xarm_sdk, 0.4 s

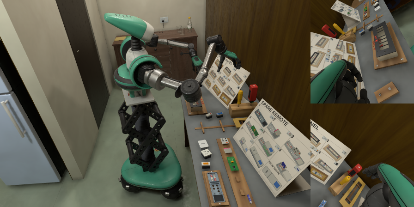R 516 -253 386, 0 0 -100, 100 0 0, 96, tips 15 -12 123, 21 106 124, 4 106 125, -13 107 122, -28 104 102. L 521 221 138, 0 1 -100, -14 99 1, 7, tips 17 -31 107, 18 -63 108, 7 -43 74, -10 -40 67, -21 -39 59. Base. Camera -163 -1321 993, 16 81 -56, 96 -26 -10
right.set_servo_cartesian([515.8, -253.2, 386.5, 180.0, 0.1, 90.0])
right.set_gripper_position(850)
right.move_thumb(15.0, -12.0, 123.1)
right.move_index(21.1, 105.7, 124.2)
right.move_middle(4.0, 106.3, 125.3)
right.move_ring(-12.5, 106.7, 121.6)
right.move_little(-28.1, 104.4, 102.2)
left.set_servo_cartesian([520.5, 220.7, 137.5, 179.6, -0.1, -172.1])
left.set_gripper_position(65)
left.move_thumb(17.4, -30.8, 106.6)
left.move_index(18.0, -63.1, 108.0)
left.move_middle(6.6, -43.1, 73.8)
left.move_ring(-10.0, -40.2, 66.6)
left.move_little(-21.3, -39.1, 59.3)
base.move(0.0, 0.0, 0.0)

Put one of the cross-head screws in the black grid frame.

right.set_servo_cartesian([515.2, -255.0, 386.4, 179.9, 0.0, 90.0])
right.move_thumb(14.9, -12.0, 123.1)
left.set_servo_cartesian([521.5, 219.2, 108.8, 179.5, -0.1, -172.1])
left.set_gripper_position(64)
left.move_thumb(17.4, -31.0, 106.9)
left.move_index(18.0, -63.0, 107.3)
left.move_middle(6.6, -43.2, 73.9)
left.move_ring(-10.1, -40.3, 66.7)
left.move_little(-21.0, -39.1, 59.3)
base.move(-0.2, -0.4, 0.0)
